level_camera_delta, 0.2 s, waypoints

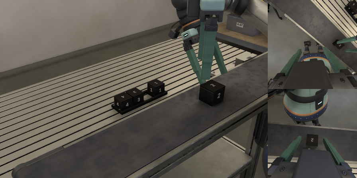R 211 391 742, 35 82 -45, -79 0 -61, 80. L 137 265 553, 0 100 0, 12 0 99, 80. Camera 638, -1 50 86, 100 2 0

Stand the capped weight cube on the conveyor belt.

R493467508510500508500 L500500500
